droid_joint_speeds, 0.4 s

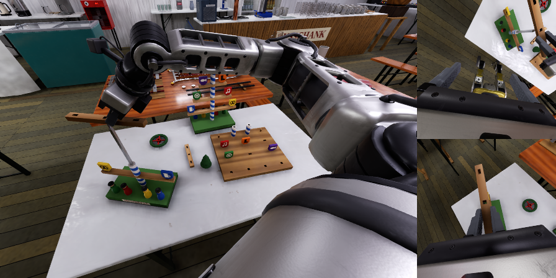R joints 89 43 -79 114 -106 62 29, 492 -54 363, 47 46 -75, 70 -71 0, 19. L joints 135 32 -103 96 -51 98 -118, 386 120 502, 0 0 -100, 0 -100 0, 110. Torso joints 461. Base. Head -38 45. Camera 104 -49 596, 56 -43 -71, -61 -79 0

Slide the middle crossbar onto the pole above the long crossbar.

[-0.12, 0.00, -0.06, 0.01, -0.14, -0.10, 0.01, 1.00, 0.00, 0.00, 0.00, 0.00, 0.00, 0.00, 0.00, 0.00, 0.000, 0.000, 0.000, 0.000, 0.00, 0.00]
